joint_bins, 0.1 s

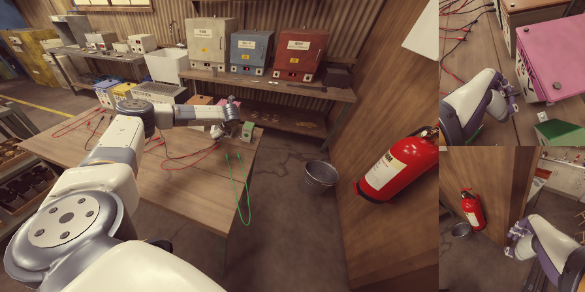R joints 113 66 -89 126 -115 95 -58, 525 -289 302, 42 28 -86, 55 -84 0, 22, tips 15 29 124, 21 65 126, 4 65 125, -12 66 122, -28 68 109. L joints 83 54 -96 82 -125 80 -22, 649 444 36, 54 -8 -84, 32 -90 29, 1, tips 17 -34 106, 18 -57 108, 6 -45 63, -10 -42 56, -22 -42 51. Torso joints 664. Base. Head 39 41. Camera 116 53 543, 59 47 -66, 62 -78 0

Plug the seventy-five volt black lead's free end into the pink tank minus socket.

128 128 128 128 128 128 128 57 128 128 128 128 128 128 128 128 128 128 128 128 128 128 128 128 128 128 127 128 127 128 0 128 128 128 128 128 128 128 128 128 128 128 128 128 128 128 128 128 128 128 128 128
